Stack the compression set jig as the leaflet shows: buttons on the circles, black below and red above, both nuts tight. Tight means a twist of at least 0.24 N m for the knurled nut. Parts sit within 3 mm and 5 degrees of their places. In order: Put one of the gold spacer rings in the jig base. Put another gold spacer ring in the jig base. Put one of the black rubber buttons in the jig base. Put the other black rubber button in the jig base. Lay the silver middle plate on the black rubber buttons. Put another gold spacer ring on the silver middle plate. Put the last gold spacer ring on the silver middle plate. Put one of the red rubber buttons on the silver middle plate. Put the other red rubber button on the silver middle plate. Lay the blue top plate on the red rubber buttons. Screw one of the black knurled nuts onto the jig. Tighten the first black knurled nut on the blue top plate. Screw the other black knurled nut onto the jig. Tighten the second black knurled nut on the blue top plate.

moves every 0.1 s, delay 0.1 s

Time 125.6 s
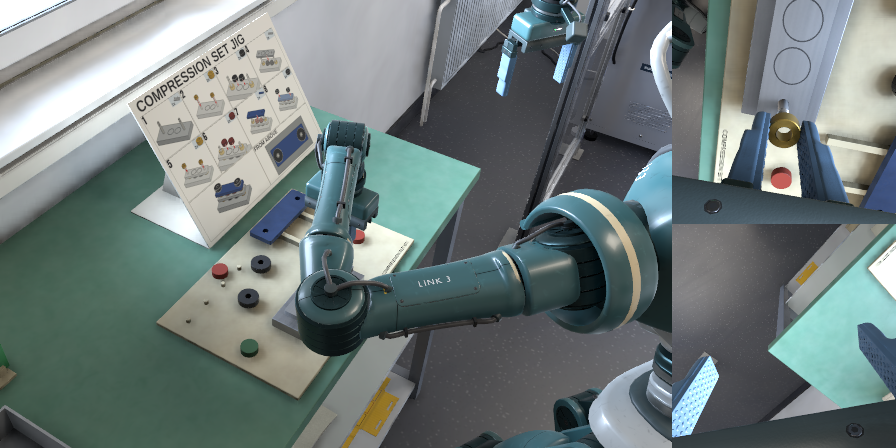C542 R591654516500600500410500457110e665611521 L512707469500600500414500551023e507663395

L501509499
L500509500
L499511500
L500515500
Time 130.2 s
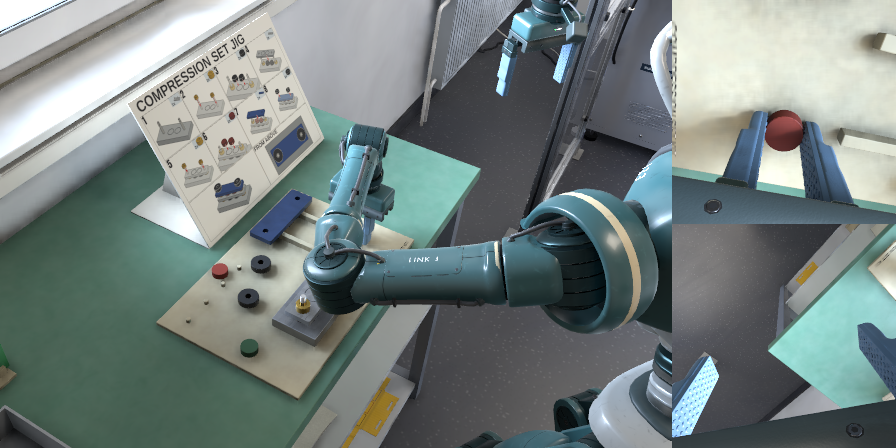C542 R591654516500600500410500457110e665611521 L522729499500600500413500550027e510678424

L499472499
L498464496
L497465492
L495469487
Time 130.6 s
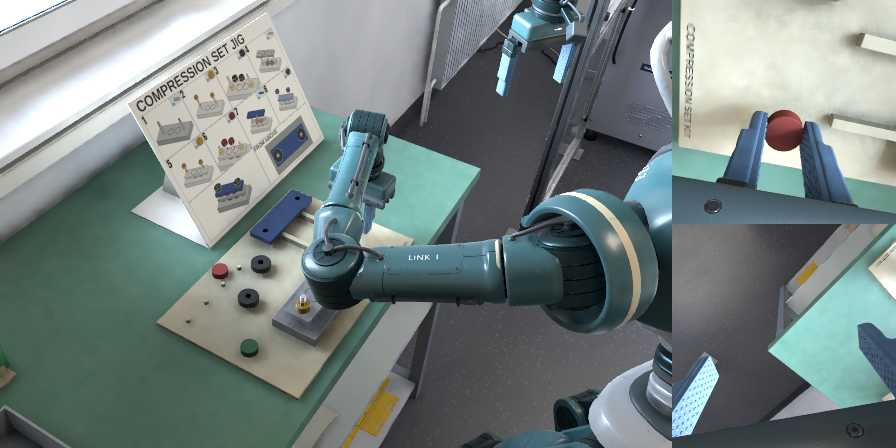C542 R591654516500600500410500457110e665611521 L522718498500600500413500550027e509674424

L493473482
L490479476
L488484471
L485490465
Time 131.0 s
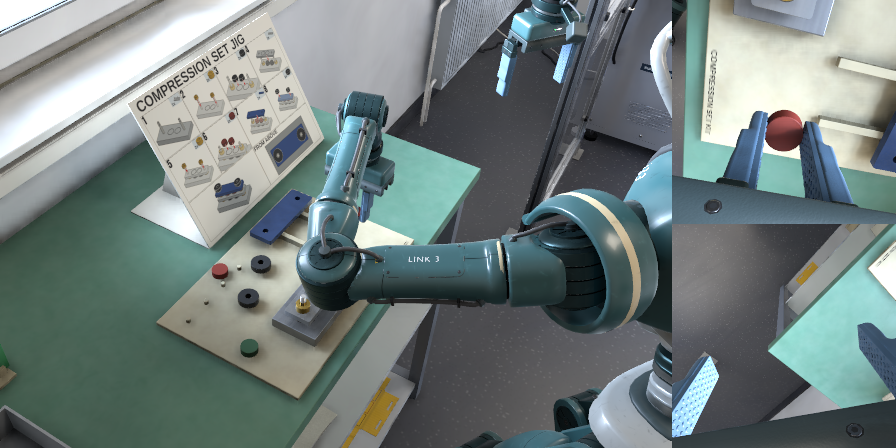C542 R591654516500600500410500457110e665611521 L518707489500600501413500550027e507669415

L484495461
L482498456
L481501455
L484507461
